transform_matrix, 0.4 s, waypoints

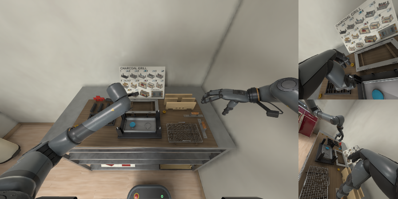R 468 -334 303, 15 26 -95, 48 82 30, 96, tips 17 -13 122, 29 106 123, 6 107 125, -18 107 121. L 569 163 206, -1 -2 -100, -93 -36 1, 52, tips 16 -12 124, 27 -81 125, 6 -81 124, -13 -40 66. Base. Head 0 45. Camera 131 0 692, 71 0 -71, 0 -100 0
right matrix: -0.864 0.480 0.148 0.468 0.503 0.824 0.263 -0.334 0.004 0.302 -0.953 0.303; gripper: 0.096; thumb: 0.017 -0.013 0.122; index: 0.029 0.106 0.123; middle: 0.006 0.107 0.125; ring: -0.018 0.107 0.121
left matrix: 0.356 -0.934 -0.009 0.569 -0.934 -0.356 -0.016 0.163 0.012 0.015 -1.000 0.206; gripper: 0.052; thumb: 0.016 -0.012 0.124; index: 0.027 -0.081 0.125; middle: 0.006 -0.081 0.124; ring: -0.013 -0.040 0.066
base: 0.000 0.000 0.000
head: 0.001 0.787

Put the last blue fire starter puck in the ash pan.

left matrix: 0.164 -0.986 -0.002 0.688 -0.986 -0.164 -0.006 0.246 0.005 0.003 -1.000 0.167; index: 0.026 -0.081 0.125; ring: -0.013 -0.040 0.067
head: 0.002 0.789
